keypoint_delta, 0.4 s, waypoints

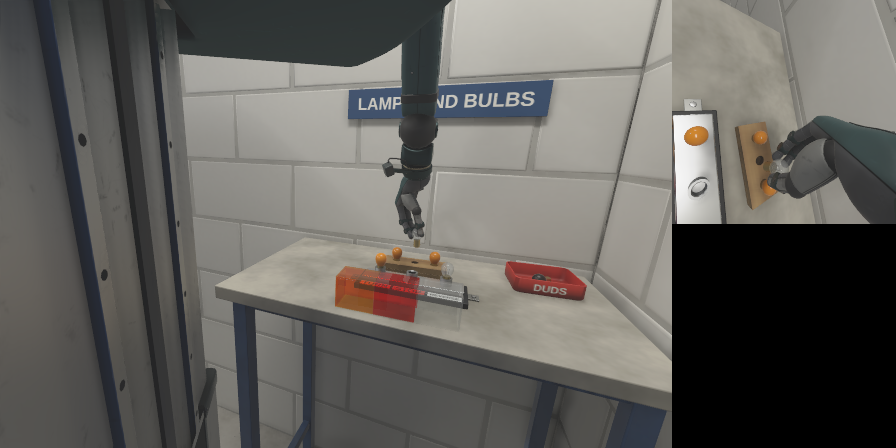R 197 180 692, 30 92 -26, -17 31 93, 17, tips 14 31 125, 24 61 126, 6 64 125. Base. Camera 1164, 1 23 97, 100 -3 0

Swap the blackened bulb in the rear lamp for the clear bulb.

R477496430496504512501495485t503515495i499492497m500494498 B500500500
